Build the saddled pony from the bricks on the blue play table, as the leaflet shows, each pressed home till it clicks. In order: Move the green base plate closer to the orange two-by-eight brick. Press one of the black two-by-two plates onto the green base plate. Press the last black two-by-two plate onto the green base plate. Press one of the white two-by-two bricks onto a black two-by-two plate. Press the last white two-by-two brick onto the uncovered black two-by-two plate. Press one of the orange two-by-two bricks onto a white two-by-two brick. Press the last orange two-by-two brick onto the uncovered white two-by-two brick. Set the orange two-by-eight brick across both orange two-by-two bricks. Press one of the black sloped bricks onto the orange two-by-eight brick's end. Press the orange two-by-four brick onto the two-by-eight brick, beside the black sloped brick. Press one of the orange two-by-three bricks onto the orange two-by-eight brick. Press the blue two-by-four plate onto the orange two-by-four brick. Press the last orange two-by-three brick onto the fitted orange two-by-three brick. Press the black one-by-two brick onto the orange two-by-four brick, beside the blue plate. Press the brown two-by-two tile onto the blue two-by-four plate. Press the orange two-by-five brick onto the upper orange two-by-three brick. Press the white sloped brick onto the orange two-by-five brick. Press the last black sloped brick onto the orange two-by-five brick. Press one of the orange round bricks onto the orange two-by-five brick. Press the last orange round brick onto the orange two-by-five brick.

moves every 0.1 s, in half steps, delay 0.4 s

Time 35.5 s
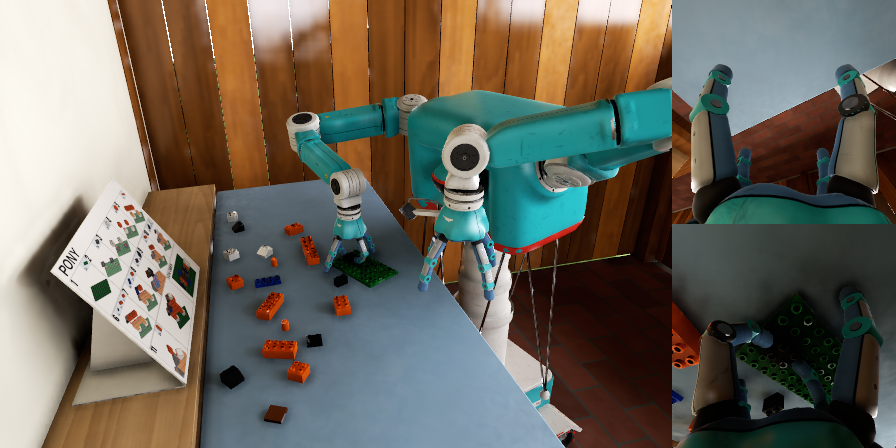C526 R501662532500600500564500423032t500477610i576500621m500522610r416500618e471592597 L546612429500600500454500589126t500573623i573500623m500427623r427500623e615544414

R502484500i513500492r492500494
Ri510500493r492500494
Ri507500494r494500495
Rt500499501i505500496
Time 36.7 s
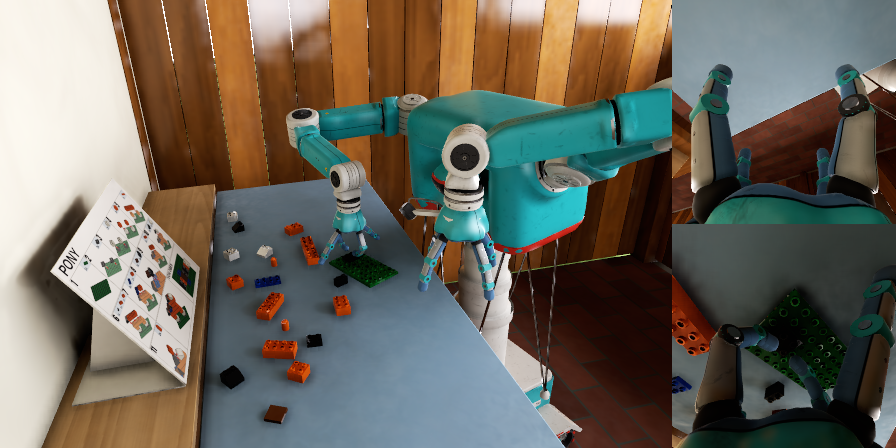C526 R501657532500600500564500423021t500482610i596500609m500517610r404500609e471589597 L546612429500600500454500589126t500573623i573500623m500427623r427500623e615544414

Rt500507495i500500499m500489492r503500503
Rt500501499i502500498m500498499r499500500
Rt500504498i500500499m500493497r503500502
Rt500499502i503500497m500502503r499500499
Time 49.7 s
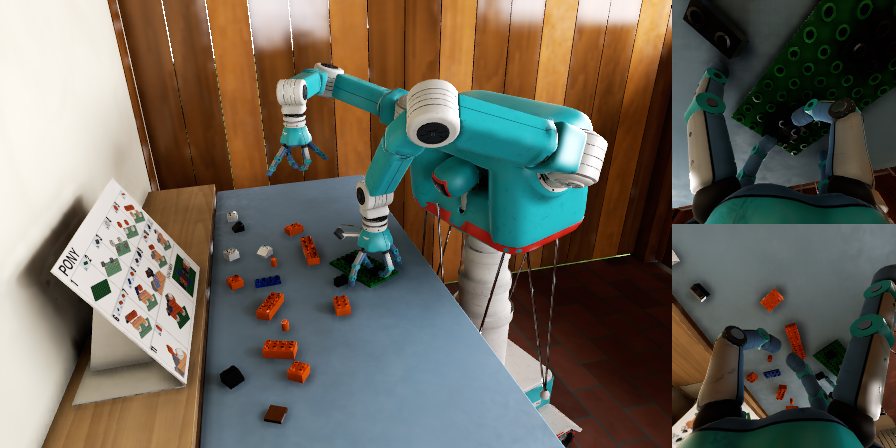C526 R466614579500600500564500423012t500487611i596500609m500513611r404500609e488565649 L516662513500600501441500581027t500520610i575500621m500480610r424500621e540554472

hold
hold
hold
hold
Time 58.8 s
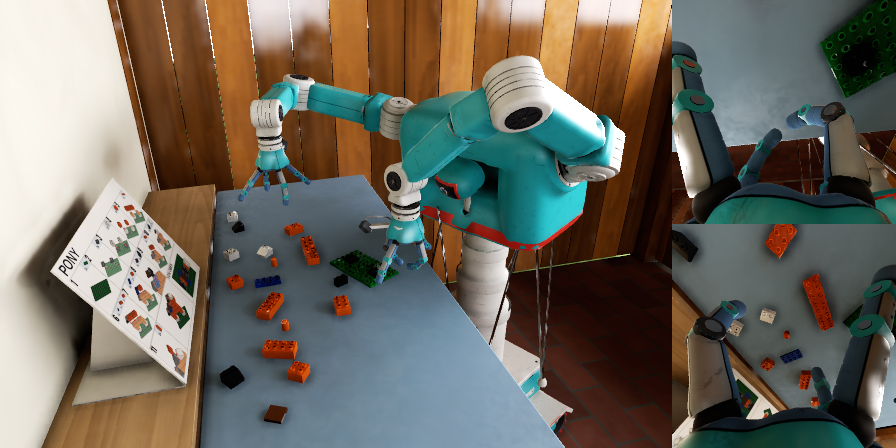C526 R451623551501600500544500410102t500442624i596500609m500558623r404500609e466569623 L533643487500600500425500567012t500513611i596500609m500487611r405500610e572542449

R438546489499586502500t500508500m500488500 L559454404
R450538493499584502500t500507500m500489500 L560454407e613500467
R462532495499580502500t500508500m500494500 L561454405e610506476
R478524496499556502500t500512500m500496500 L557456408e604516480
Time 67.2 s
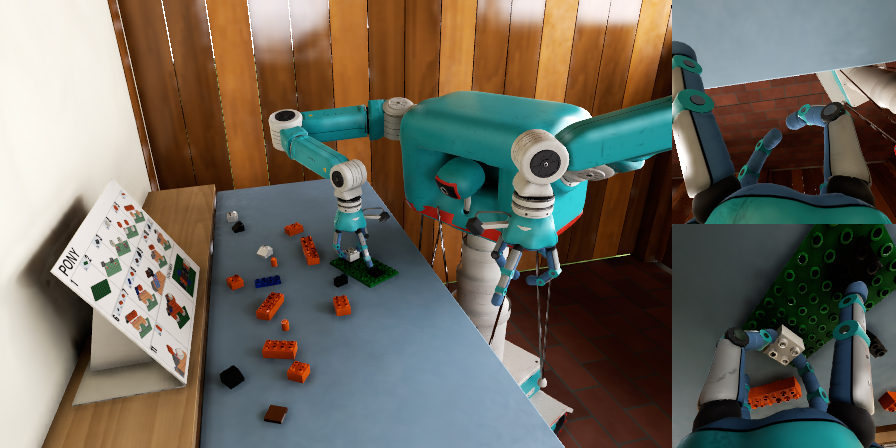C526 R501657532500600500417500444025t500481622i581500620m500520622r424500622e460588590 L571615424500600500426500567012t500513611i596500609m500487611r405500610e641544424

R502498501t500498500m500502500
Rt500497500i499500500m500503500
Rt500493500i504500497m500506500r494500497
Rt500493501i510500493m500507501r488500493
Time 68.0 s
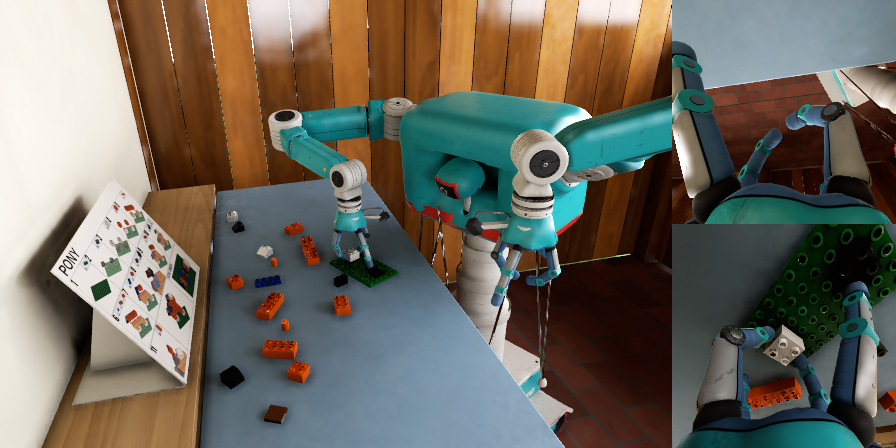C526 R501657532500600500417500444035t500476622i581500620m500524622r423500621e460588590 L571615424500600500426500567012t500513611i596500609m500487611r405500610e641544424

R494476508r496500497
R483462516500502500500
R458466535500506500500r498500499
R435476555500512500500
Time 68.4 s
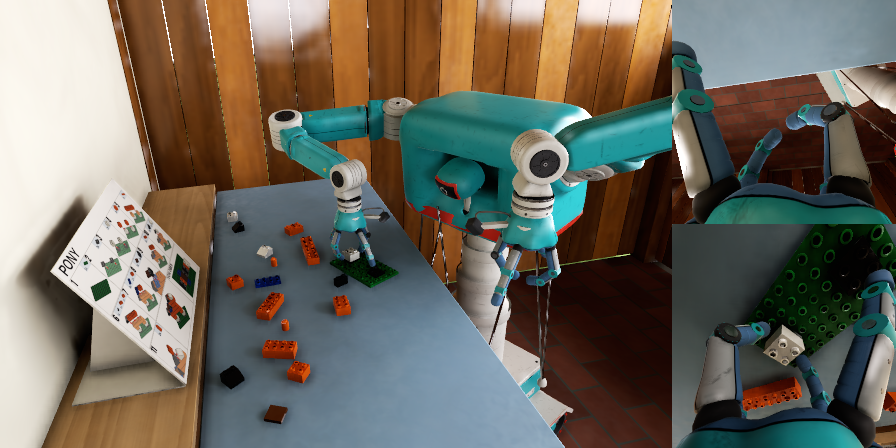C526 R501657532500600500417500444045t500471623i593500611m500529623r408500612e460588590 L571615424500600500426500567012t500513611i596500609m500487611r405500610e641544424

R421486570500514500500
R414492574500514500500r499500499
R410494574500514500500
R412494575502514501500
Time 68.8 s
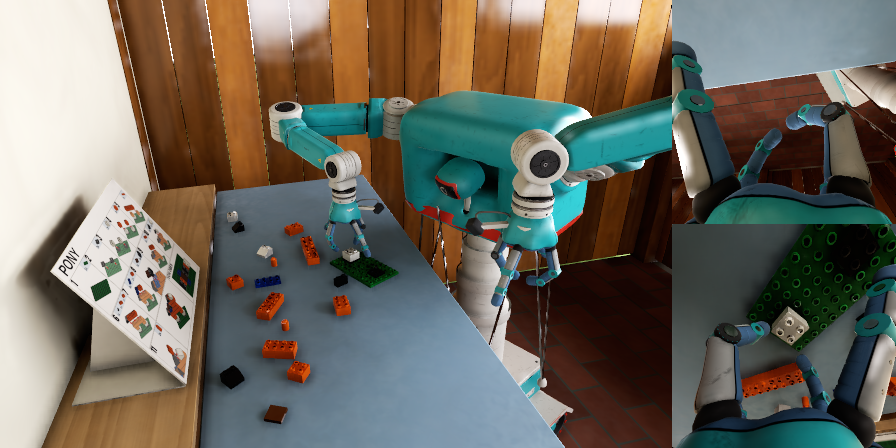C526 R498652535500600500416500445046t500470623i596500609m500530623r404500609e459582597 L571615424500600500426500567012t500513611i596500609m500487611r405500610e641544424

R412494575502514501500
R412494575500514500500
R412492575500516500500
R412492575500516500500
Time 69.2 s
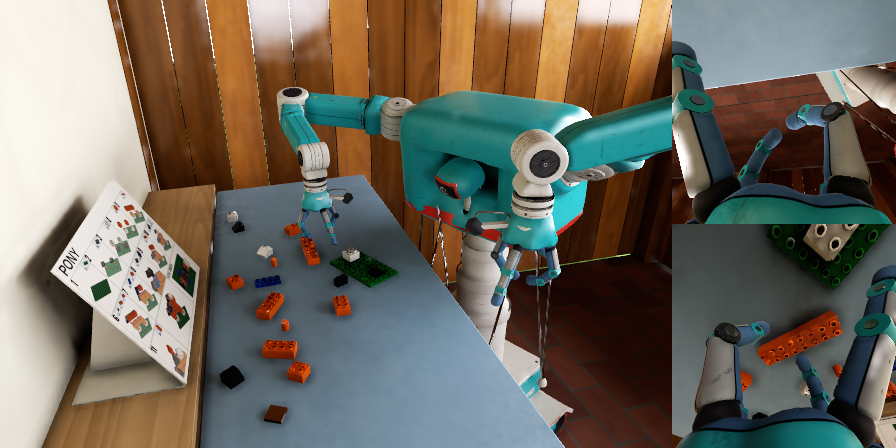C526 R480649550500600500411500454046t500470623i596500609m500530623r405500610e464577621 L571615424500600500426500567012t500513611i596500609m500487611r405500610e641544424

R412494575500514500500
R413494573502514501500
R413494573501514503500
R412494575499514502500
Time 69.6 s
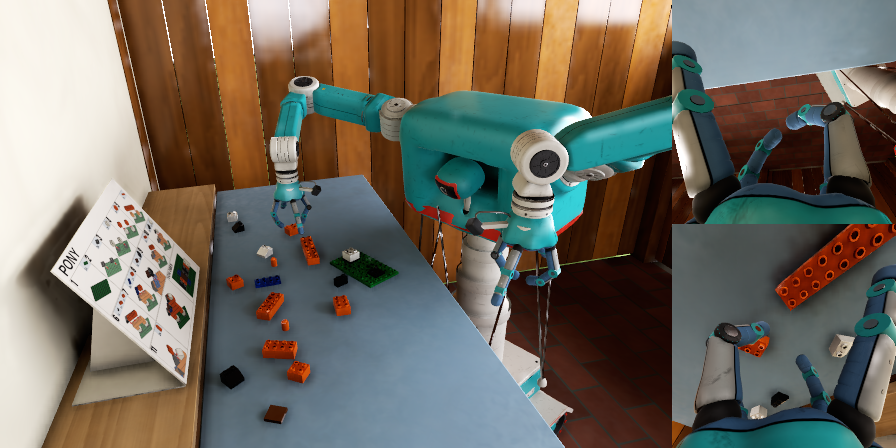C526 R460649566501600500406501465046t500470623i596500609m500530623r405500610e471572636 L571615424500600500426500567012t500513611i596500609m500487611r405500610e641544424

R412492575500514500500e499496497
R414494571500514500500
R422494562499514502500
R433496558502514501500
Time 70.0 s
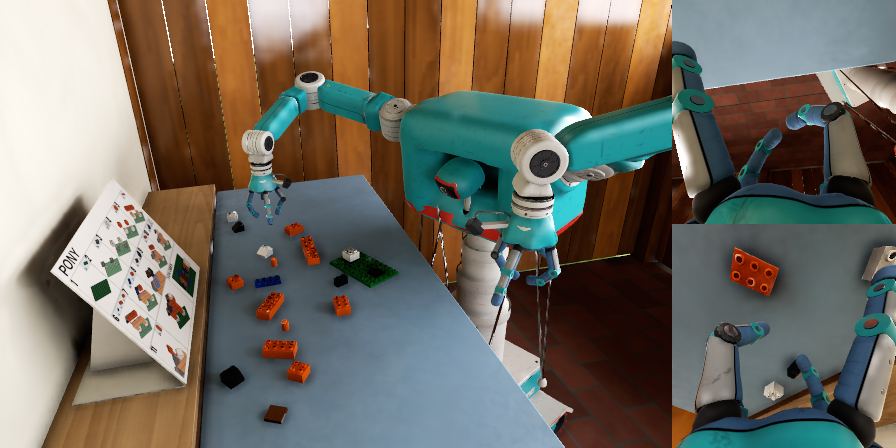C526 R437648584500600500403500477046t500470623i596500609m500530623r405500610e475571641 L571615424500600500426500567012t500513611i596500609m500487611r405500610e641544424

R445498549502514501500
R455502536500514500500
R472506524500510500500
R487510513
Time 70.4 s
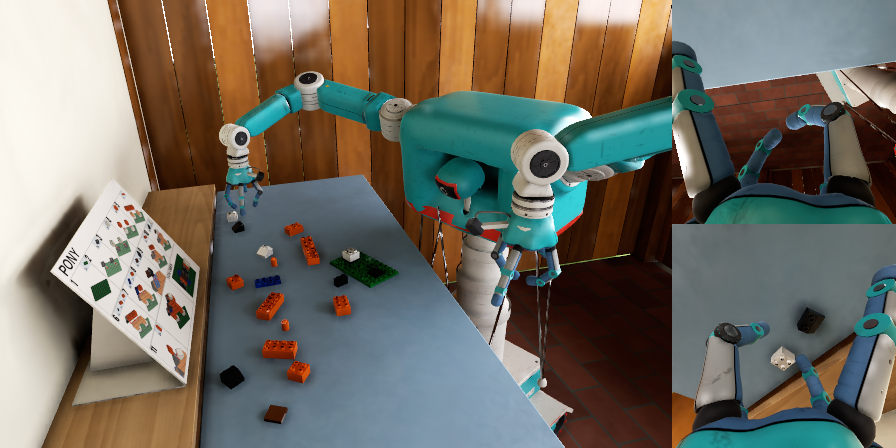C526 R420647598500600500401500486046t500470623i596500609m500530623r405500610e475571640 L571615424500600500426500567012t500513611i596500609m500487611r405500610e641544424

R495508506501502503500
R499504502
hold
hold
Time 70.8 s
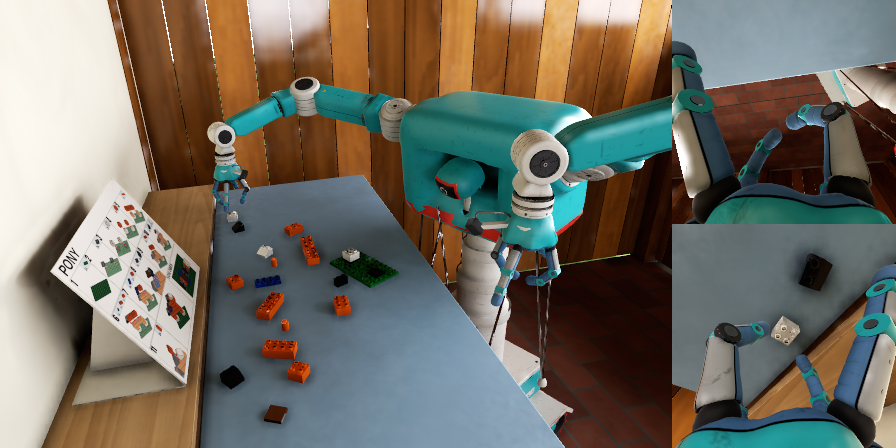C526 R409647607501600500400501497046t500470623i596500609m500530623r405500610e472574637 L571615424500600500426500567012t500513611i596500609m500487611r405500610e641544424

hold
R497512501500496500500
R495528502498490499500
R496536503
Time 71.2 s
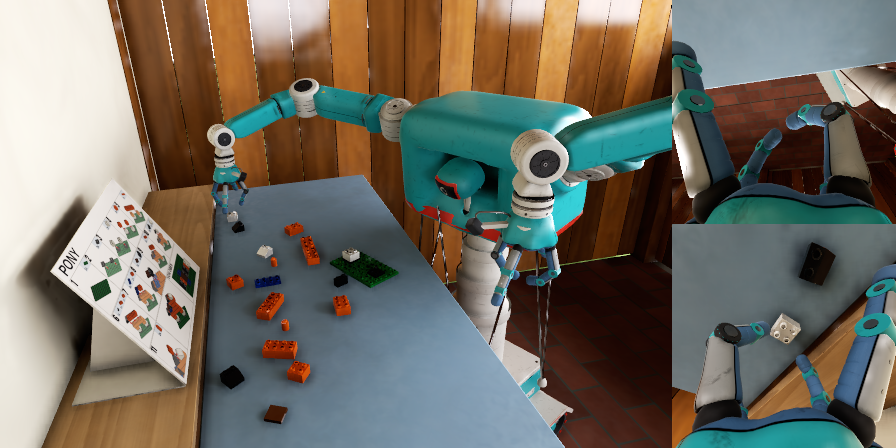C526 R407649608500600500400500498046t500470623i596500609m500530623r405500610e471575637 L571615424500600500426500567012t500513611i596500609m500487611r405500610e641544424

R499534502500498500500
R499526502
R499518502
hold
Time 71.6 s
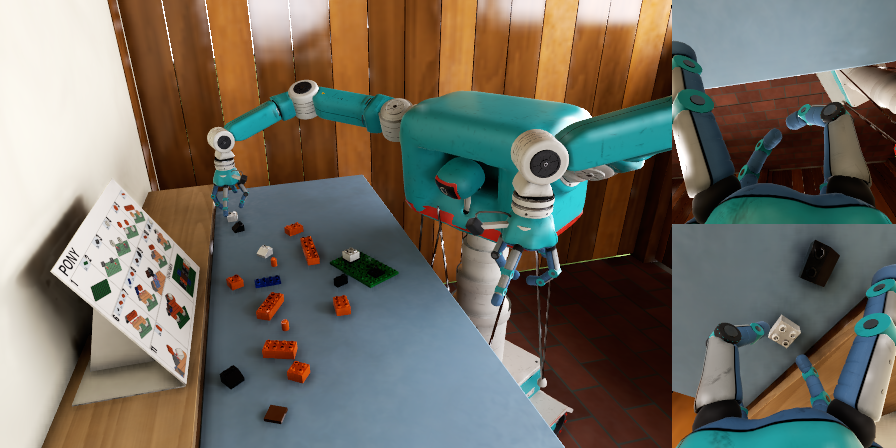C526 R407652608500600500400500496046t500470623i596500609m500530623r405500610e471577636 L571615424500600500426500567012t500513611i596500609m500487611r405500610e641544424

hold
hold
Rt500508500m500491500r499500499
Rt500512500m500488500
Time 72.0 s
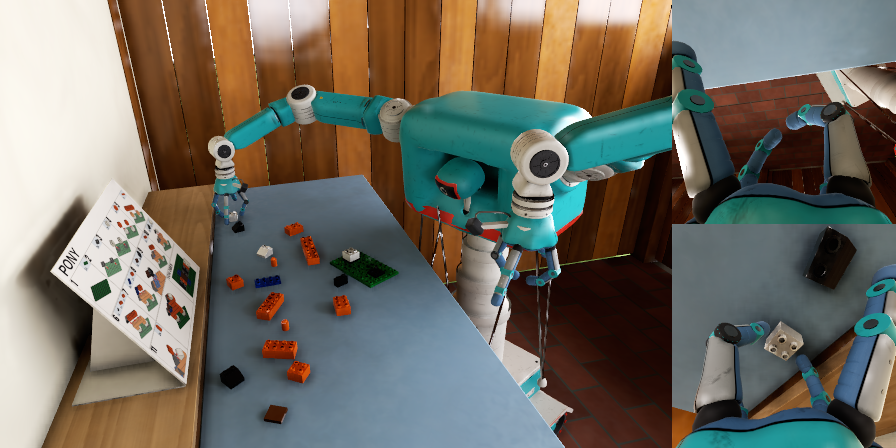C526 R406659609500600500400500494046t500470623i596500609m500530623r405500610e469580634 L571615424500600500426500567012t500513611i596500609m500487611r405500610e641544424

Rt500512500m500487500
Rt500506497i499500501m500490496r499500499
Rt500514492i496500504m500478488r501500501
Rt500522486i495500504m500468478r504500503
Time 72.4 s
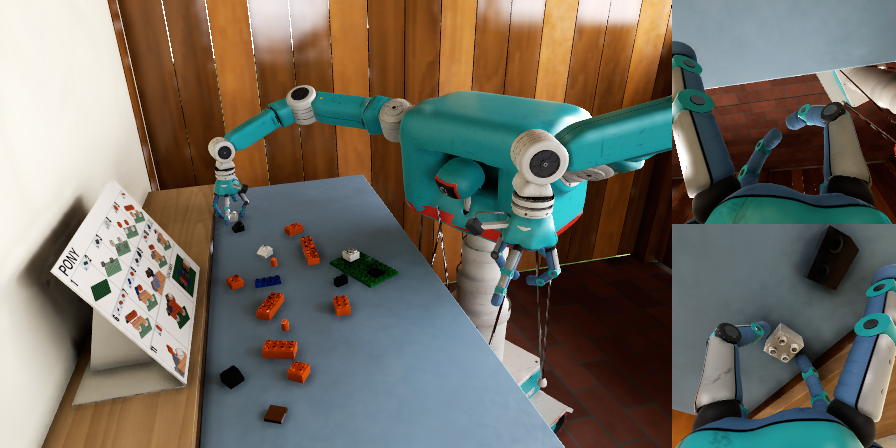C526 R406660609500600500400500494042t500472623i596500609m500528623r405500610e469580634 L571615424500600500426500567012t500513611i596500609m500487611r405500610e641544424

Rt500523486i495500504m500469479r506500505
Rt500524486i495500504m500468479r506500504
Ri495500504r505500504
Rt500523487i494500504r505500504
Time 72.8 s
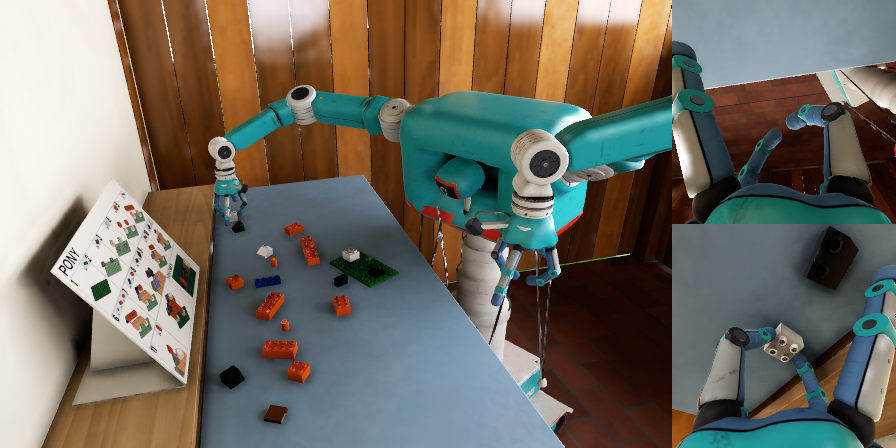C526 R406659609500600500400500494027t500480623i595500610m500520623r406500610e469580635 L571615424500600500426500567012t500513611i596500609m500487611r405500610e641544424

Ri494500504r505500503
R507488495500496500500r502500502
R518470487500490500500i495500503r502500501
R533454474500480500500r503500501
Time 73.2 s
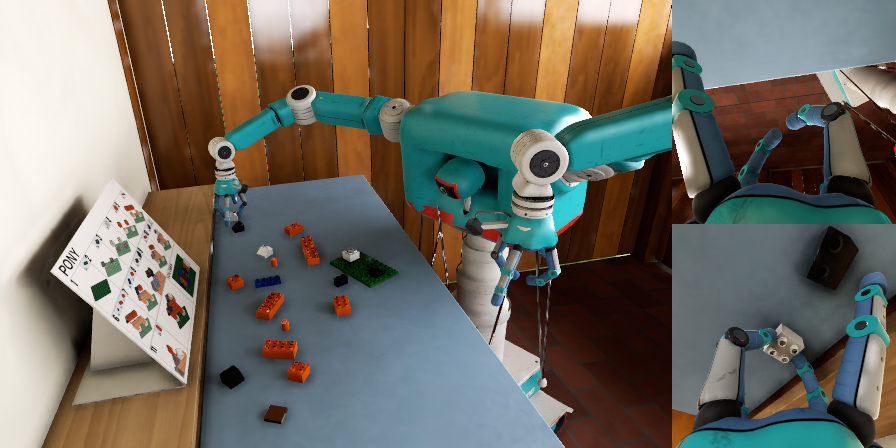C526 R406659609500600500400500494025t500481622i589500615m500519623r412500616e469580634 L571615424500600500426500567012t500513611i596500609m500487611r405500610e641544424

R553448457500466500500
R567448442500458500500i498500501r503500502
R577448435500458500500r505500502
R581454431500458500500
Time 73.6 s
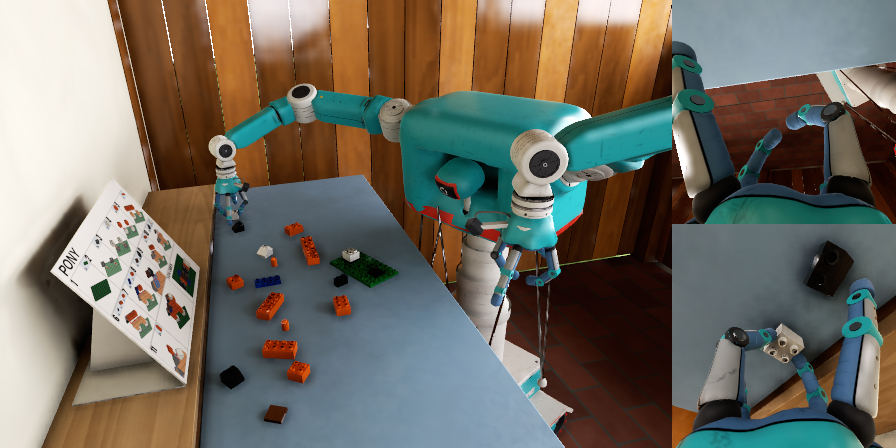C526 R408657607500600500401500490025t500481622i583500619m500519623r416500618e470578636 L571615424500600500426500567012t500513611i596500609m500487611r405500610e641544424

R586466426500456500500i499500501r502500501
R586478424500456500500r501500501
R589490424499458497500e493492488
R589496424499458497500i502500499
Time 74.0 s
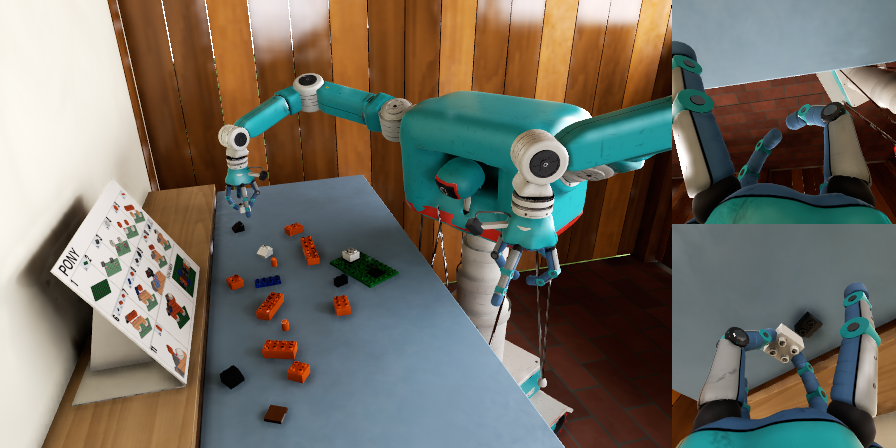C526 R422646595500600500407500462025t500481622i580500620m500519623r421500620e475571641 L571615424500600500426500567012t500513611i596500609m500487611r405500610e641544424

R588498421500456500500
R589500424500456500500i504500498r500500499
R589498424498458499500
R589498424500458500500
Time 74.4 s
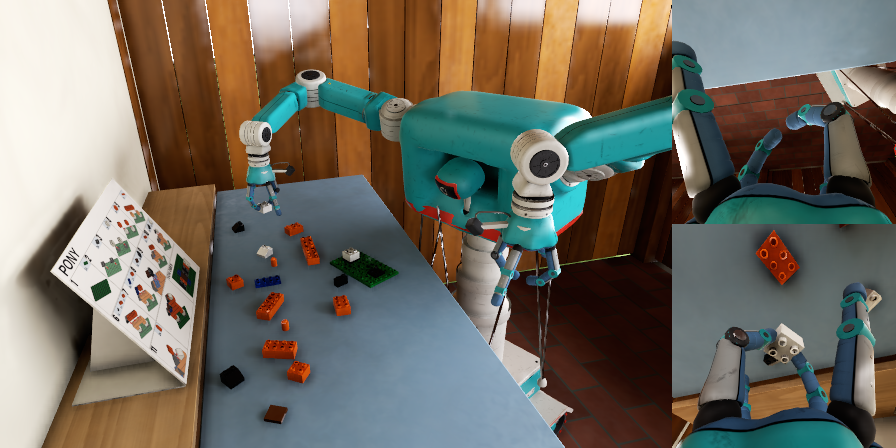C526 R441641579500600500425500434025t500481622i579500621m500519623r424500622e475569640 L571615424500600500426500567012t500513611i596500609m500487611r405500610e641544424

R589498424500456500500e465512427
R587498423499456497500
R587496423501458498500
R590500422500458500500
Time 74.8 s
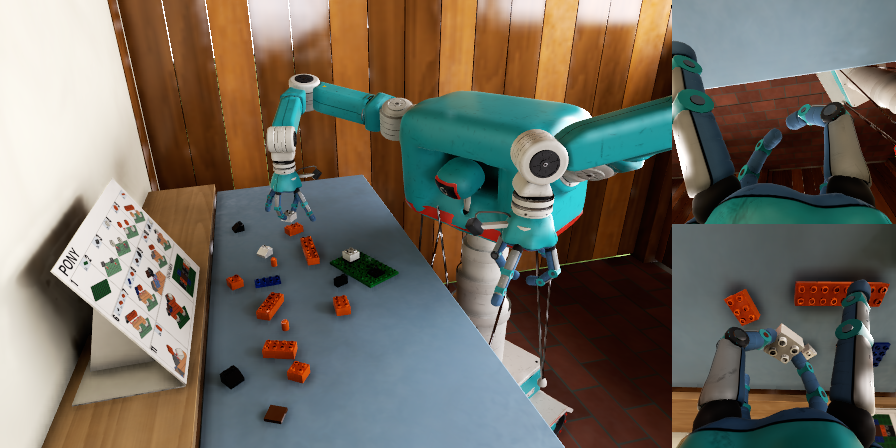C526 R461641562500600500451500413025t500481622i582500619m500519623r425500622e470571632 L571615424500600500426500567012t500513611i596500609m500487611r405500610e641544424

R590504422498456499500
R589510424498456499500
R586520426500458500500e502522378
R580526433500458500500
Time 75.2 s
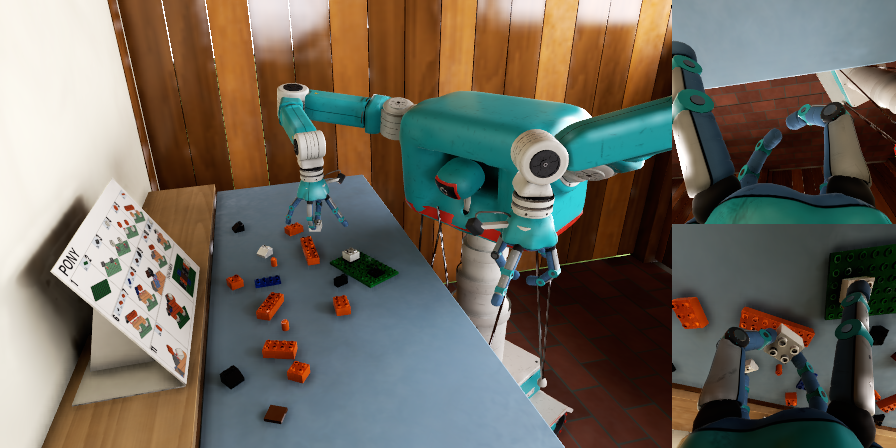C526 R478641547500600500478500402025t500481622i582500619m500519623r424500621e462574614 L571615424500600500426500567012t500513611i596500609m500487611r405500610e641544424

R570526439500456500500
R559526449500456500500
R549524460500458500500
R534522472498466499500
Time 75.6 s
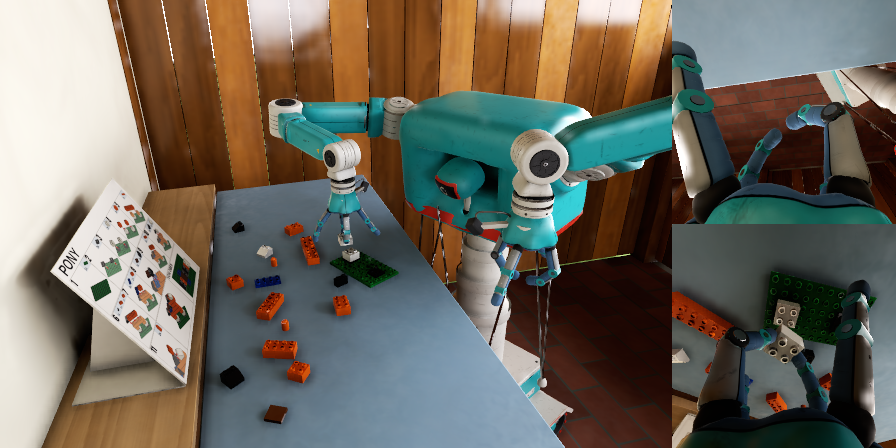C526 R500644528500600500516500401025t500481622i582500619m500519623r424500621e460580587 L571614424500600500426500567012t500513611i596500609m500487611r405500610e641543424

R519520485498480499500
R509516495500492500500
R503508499
hold
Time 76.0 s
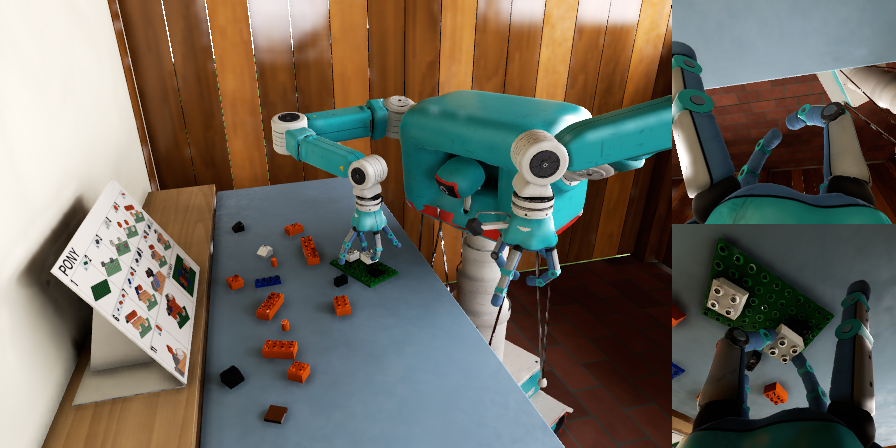C526 R514650516500600501547501412025t500481622i582500619m500519623r424500621e465585568 L571615424500600500426500567012t500513611i596500609m500487611r405500610e641543424

hold
hold
hold
hold
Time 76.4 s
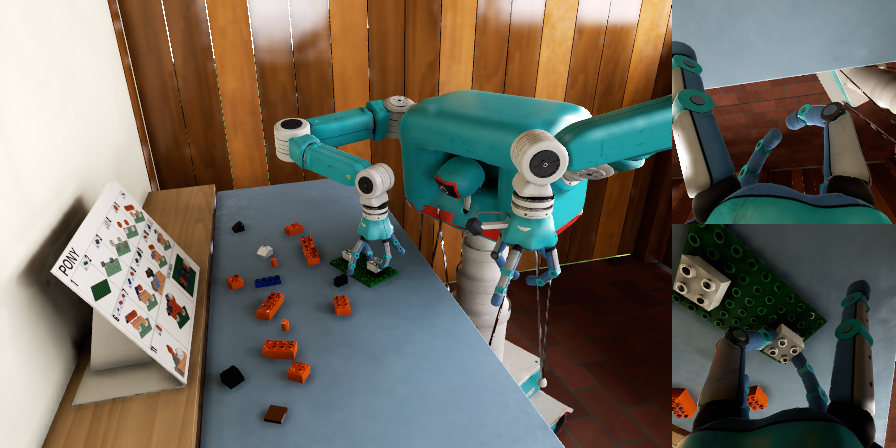C526 R516654514500600501555500417025t500481622i582500619m500519623r424500621e466588565 L571615424500600500426500567012t500513611i596500609m500487611r405500610e641543424

R502498501
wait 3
R502498501
R504500502
R503502504
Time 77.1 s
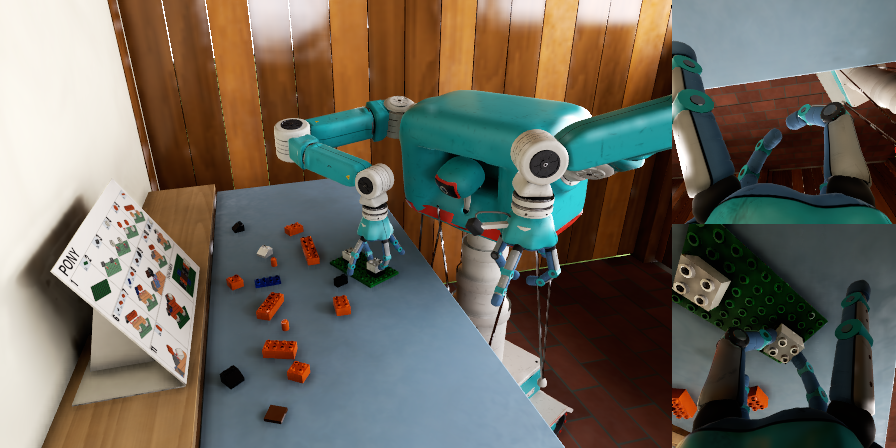C526 R516654514500600500555500417025t500481622i582500619m500519623r424500621e466588565 L571615424500600500426500567012t500513611i596500609m500487611r405500610e641543424

R501504503
R500504500
R500506500
R502508501
R502512501
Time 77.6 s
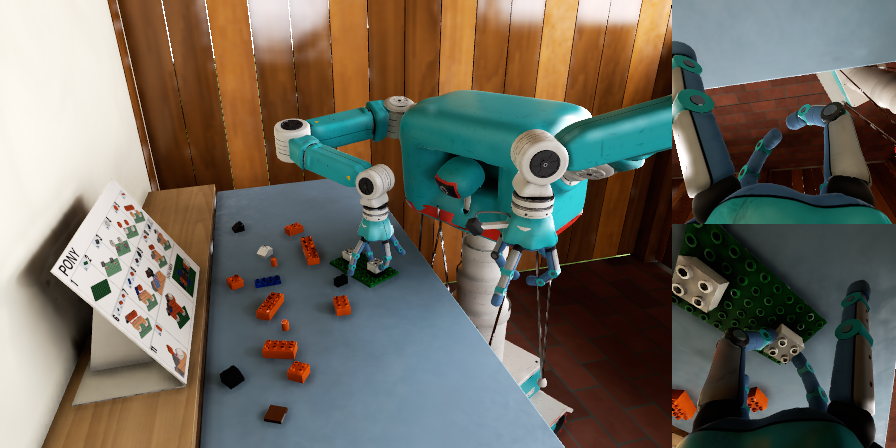C526 R517655514500600500555500417025t500481622i582500619m500519623r424500621e466588565 L571615424500600500426500567012t500513611i596500609m500487611r405500610e641543424

R502514501
R502512501
hold
hold
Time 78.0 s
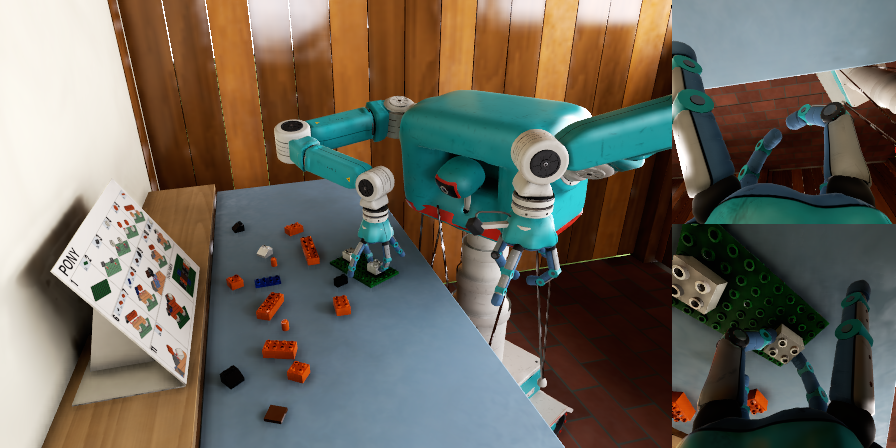C526 R516656514500600500555500417025t500481622i582500619m500519622r424500621e466589565 L571615424500600500426500567012t500513611i596500609m500487611r405500610e641543424

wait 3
R502506501t500512495m500483492
R502504501t500501500i501500500m500499500
R502500501t500499500m500501500
R501498503t500498500m500502500
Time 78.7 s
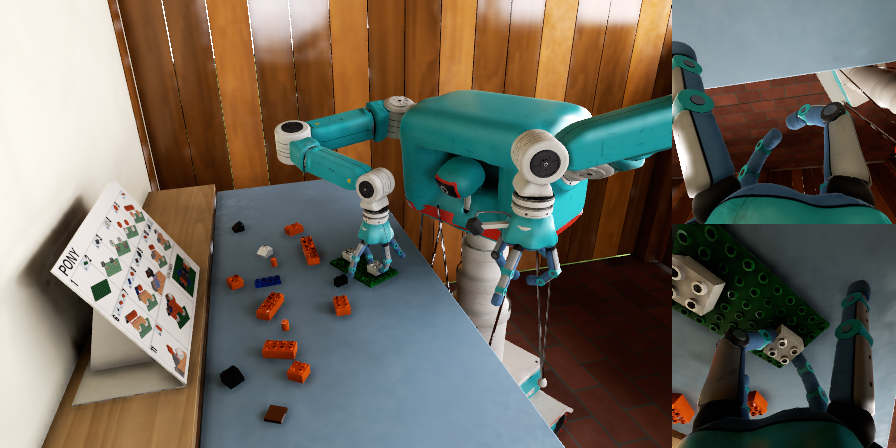C526 R516657514500600500555500417025t500481622i582500619m500519622r424500621e466590565 L571615424500600500426500567012t500513611i596500609m500487611r405500610e641543424

Rt500497500m500503500
Rt500493500i504500498m500507500r494500497
Ri508500494m500508500r487500493
Rt500495500r488500493
Rr487500492
Ri510500492r491500493
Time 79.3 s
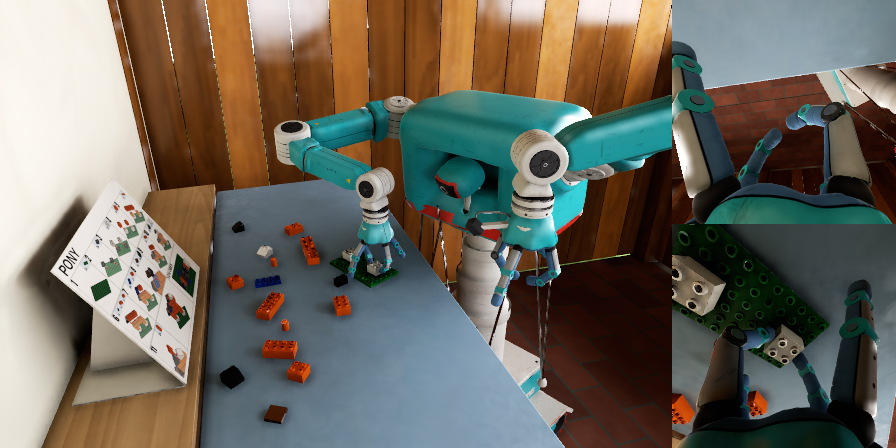C526 R516657514500600500555500417032t500477623i583500619m500522623r424500621e466590565 L571615424500600500426500567012t500513611i596500609m500487611r405500610e641543424

R500492500r494500495
R491474500i508500494r498500498
R476456499500504500500r498500498
R444454497500524500500r498500498
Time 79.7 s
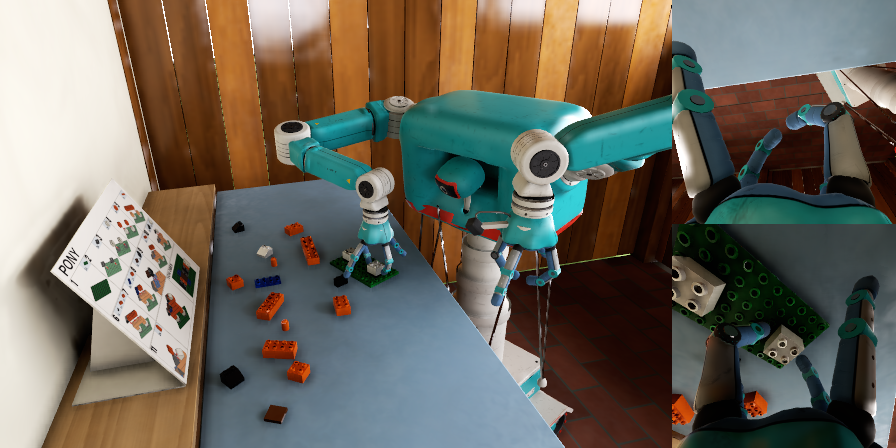C526 R516657514500600500555500417045t500471623i587500616m500529623r413500615e466590565 L571615424500600500426500567012t500513611i596500609m500487611r405500610e641543424

R412462497500544500500
R391470495499554502500r498500498
R382480495499556502500r498500498e486480551
R380488494500556500500
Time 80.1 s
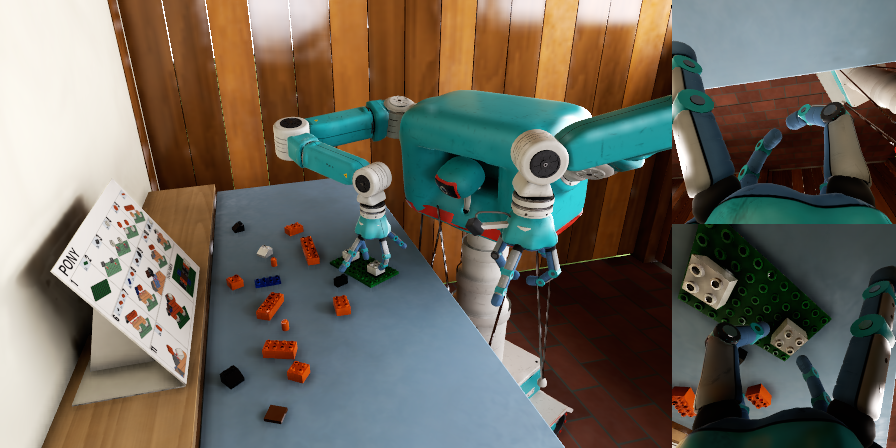C526 R514652514500600500554500416046t500470623i595500609m500530623r407500612e465587567 L571615424500600500426500567012t500513611i596500609m500487611r405500610e641543424

R378494493500556500500
R377498495500556500500
R379500496499554502500r496500497
R379500496499554502500
